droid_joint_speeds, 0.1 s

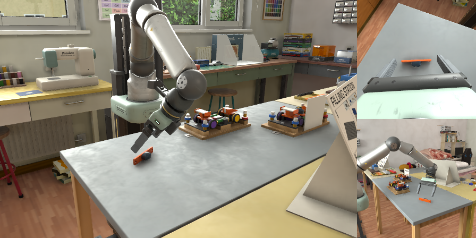R joints 29 52 19 78 -40 86 -28, 515 -253 59, -54 -31 -78, -51 86 0, 110. Torso joints 464. Camera 1189 -623 373, -77 56 -31, 58 81 0

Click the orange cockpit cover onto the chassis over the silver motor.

[-0.01, 0.04, -0.02, -0.05, -0.01, 0.04, 0.02, 0.00, 0.000]
